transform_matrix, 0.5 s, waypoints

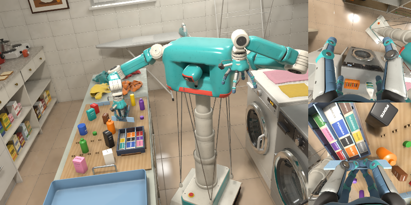R 423 -349 149, 1 -1 -100, -55 -84 0, 1, tips 0 -6 122, 8 0 122, 0 9 123, -9 0 122. L 328 322 422, 0 0 -100, 0 -100 0, 126, tips 0 73 123, 73 0 123, 0 -73 123, -73 0 123. Base. Camera 1483 644 996, -72 -50 -47, -51 85 -12
right matrix: 0.836 -0.548 0.012 0.423 -0.548 -0.836 -0.005 -0.349 0.013 -0.002 -1.000 0.149; gripper: 0.001; thumb: 0.000 -0.006 0.122; index: 0.008 0.000 0.122; middle: 0.000 0.009 0.123; ring: -0.009 0.000 0.122
left matrix: 1.000 0.000 -0.001 0.328 0.000 -1.000 0.000 0.322 -0.001 0.000 -1.000 0.422; gripper: 0.126; thumb: 0.000 0.073 0.123; index: 0.073 0.000 0.123; middle: 0.000 -0.073 0.123; ring: -0.073 0.000 0.123
base: 0.000 0.000 0.000

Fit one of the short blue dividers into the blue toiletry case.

right matrix: 0.975 -0.224 0.010 0.427 -0.224 -0.975 -0.004 -0.304 0.010 0.002 -1.000 0.102; gripper: 0.000; thumb: 0.000 0.021 0.099; index: -0.027 0.000 0.088; middle: 0.000 -0.029 0.087; ring: 0.026 0.000 0.088
left matrix: 1.000 0.000 0.000 0.327 0.000 -1.000 0.000 0.322 0.000 0.000 -1.000 0.422
